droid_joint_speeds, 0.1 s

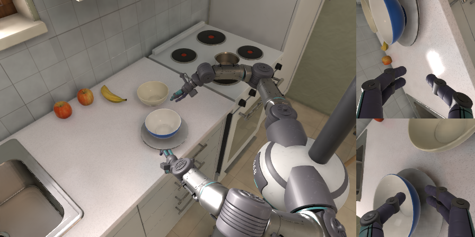R joints 89 91 98 104 -92 -51 148, 377 -391 112, 71 13 -69, -44 -68 -59, 22, tips 0 -17 96, 8 16 96, -8 17 97. L joints 127 10 46 99 61 5 -127, 396 -83 122, 45 -66 -60, -5 66 -75, 23, tips 0 18 96, 8 -16 96, -8 -16 96. Torso joints 331. Camera 324 386 812, 3 -69 -72, -100 -4 -1

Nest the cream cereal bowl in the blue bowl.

[-0.01, -0.06, -0.10, -0.43, -0.44, 0.20, 0.42, 0.73, 0.000, 0.000, 0.000, 0.000, 0.000, 0.000, 0.000, 0.000, 0.000, 0.00, 0.00, 0.00, 0.00, 0.00, 0.00, 0.00, 0.72, 0.000, 0.000, 0.000, 0.000, 0.000, 0.000, 0.000, 0.000, 0.000, 0.000]
